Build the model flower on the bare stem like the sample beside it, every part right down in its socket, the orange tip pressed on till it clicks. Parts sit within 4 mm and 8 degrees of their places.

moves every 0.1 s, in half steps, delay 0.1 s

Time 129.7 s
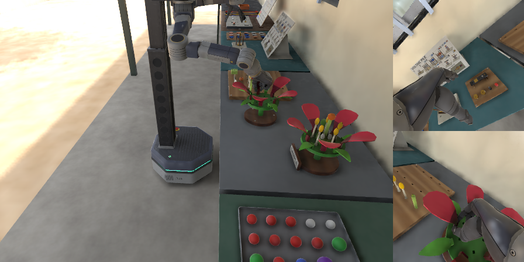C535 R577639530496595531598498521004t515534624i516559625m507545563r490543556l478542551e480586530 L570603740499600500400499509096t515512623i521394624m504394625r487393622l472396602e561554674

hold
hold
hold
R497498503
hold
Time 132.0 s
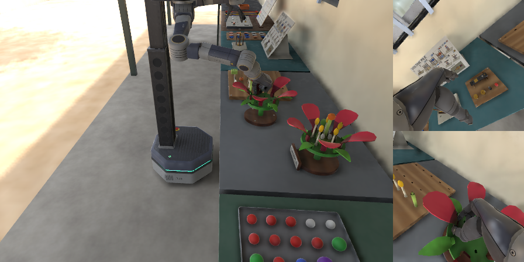C535 R577642530494595531598499521006t515532624i516560626m507545563r490543556l478542551e481586530 L570603740499600500400499509096t515512623i521394624m504394625r487393622l472396602e561554674

R499476501t500492500i499508500m500500502r500499502l500499501
R497452503t500485500i499516500m500498506r500497503l501498505
R496428507500498500500t500485500i500516500m500499504r500499505l501499503e498462490
R497414524499492499500m500499507r500499503l501498504e497452489
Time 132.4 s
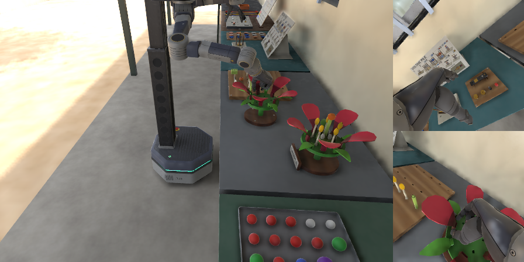C535 R577636530494595531598499521019t515523625i515570626m507545565r490542558l478541553e481584529 L570603740499600500400499509096t515512623i521394624m504394625r487393622l472396602e561554674

R493416548496486499500i500504500m500500506r500500502l501498503
R490438584493476499500r500500502l500499504
R488460609493466499500r500500502l500500502e506482497
R488482625491462497500m500500501r500500502l500500502e514484497
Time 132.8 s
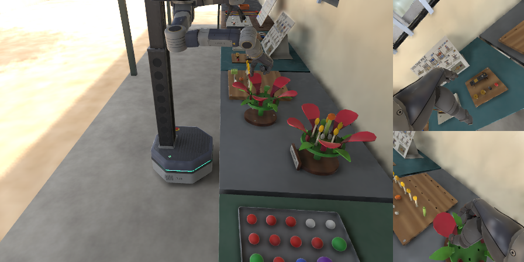C535 R575619544491596526594500535034t515513624i515580626m507544573r490541562l478539558e480575527 L570603740499600500400499509096t515512623i521394624m504394625r487393622l472396602e561554674

R486494629493460496500r500500502e521492498
R485498631493460493500r500500502e528498499
R485498631493460493500r500500502e541498500
R484500632493460493500e551498501
